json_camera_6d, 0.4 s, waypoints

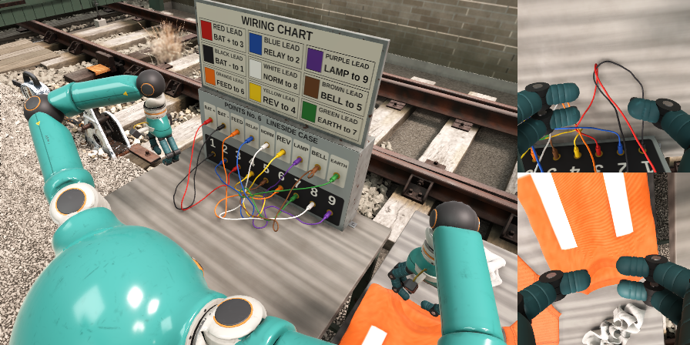R 328 269 751, -1 79 61, -66 -46 59, 21, tips 0 -20 129, 12 18 131, -12 19 130. L -282 -43 1068, -2 79 61, -67 -46 58, 40, tips 0 29 130, 12 -28 131, -12 -28 131. Base. Camera 1705, 1 -79 -62
{"right": {"position": [0.328, 0.269, 0.751], "rotation": [-0.748, 0.398, -0.532, -0.664, -0.463, 0.587], "gripper": 0.021, "thumb": [0.000, -0.020, 0.129], "index": [0.012, 0.018, 0.131], "middle": [-0.012, 0.019, 0.130]}, "left": {"position": [-0.282, -0.043, 1.068], "rotation": [-0.739, 0.402, -0.541, -0.673, -0.461, 0.578], "gripper": 0.040, "thumb": [0.000, 0.029, 0.130], "index": [0.012, -0.028, 0.131], "middle": [-0.012, -0.028, 0.131]}, "base": [0.000, 0.000, 0.000]}

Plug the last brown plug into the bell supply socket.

{"done": true}
